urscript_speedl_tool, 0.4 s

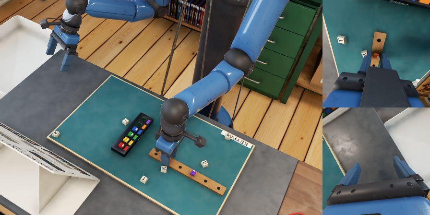R -323 920 997, -38 89 -27, -63 -3 78, 94. L 81 979 633, 0 100 0, 52 0 85, 30. Base. Camera 1015, 4 76 65, 100 -6 0

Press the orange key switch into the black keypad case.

speedl(in_tool([0.000, 0.000, 0.000, 0.00, 0.00, 0.00]), a=5) # right
rq_move(0) # right
speedl(in_tool([-0.001, -0.002, 0.002, 0.00, 0.00, 0.00]), a=5) # left
rq_move(255) # left
set_base([0.000, 0.000, 0.000])
